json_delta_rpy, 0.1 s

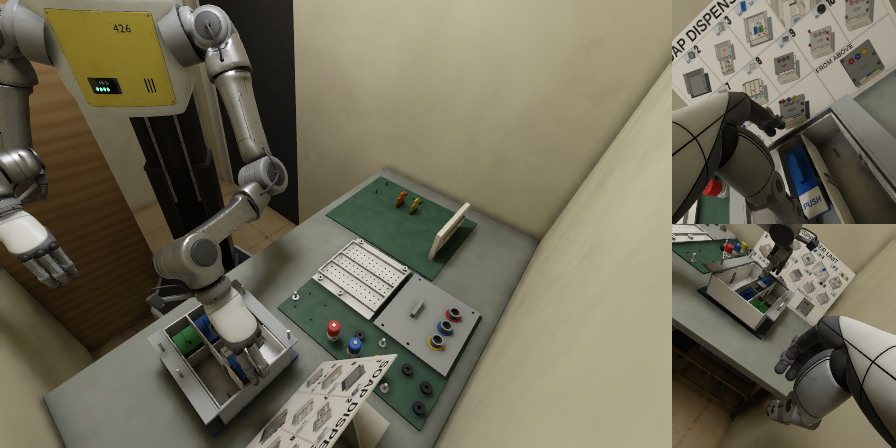R 505 -123 177, 7 6 -100, 76 64 9, 33, tips 14 26 135, 25 75 135, 6 76 135, -11 76 131. L 735 245 116, 0 0 -100, -80 -60 0, 104, tips 9 10 133, 26 -113 135, 7 -112 135, -11 -44 71. Base. Camera 1049 342 752, -71 19 -67, 20 98 6

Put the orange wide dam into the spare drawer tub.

{"left": {"position": {"x": 0.4, "y": 0.6, "z": 0.9}, "grip": 0.98, "thumb": {"thumb_x": 0.9, "thumb_y": -3.1, "thumb_z": 0.6}, "index": {"index_x": -0.4, "index_y": 2.3, "index_z": 1.2}, "middle": {"middle_x": -0.2, "middle_y": 5.0, "middle_z": 1.0}}}
